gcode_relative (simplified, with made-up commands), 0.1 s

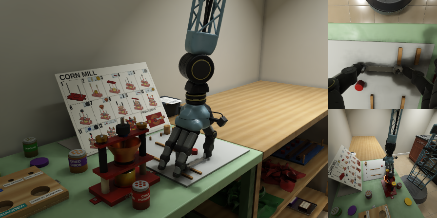R 550 -259 33, -1 -3 -100, 40 91 -3, 91, tips 0 -59 176, 30 115 165, 0 56 178, -30 114 165. Camera 320 546 431, 37 -89 -28, -92 -38 -1

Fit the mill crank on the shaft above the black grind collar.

G91 G1 X0.0 Y0.3 Z4.7 A0.0 B0.0 C0.0 S75.7
